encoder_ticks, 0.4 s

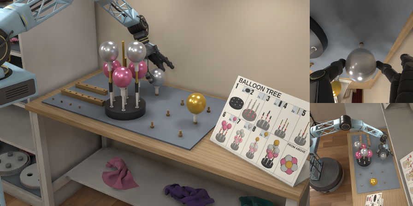R joints -11 70 -5 59 -26 54 15, 942 16 120, 8 -42 -91, 98 17 0, 83, tips 0 -56 176, 30 112 166, 0 50 178, -30 115 165. Torso joints 611. Camera -535 -1323 910, 67 61 -43, 68 -74 0
1924,2841,1995,2717,1752,2661,2221,83,0,-56,176,30,112,166,0,50,178,-30,115,165,611

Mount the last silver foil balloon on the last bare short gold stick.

1923,2811,1995,2727,1759,2683,2219,81,0,-55,176,30,120,161,0,49,178,-30,119,162,611
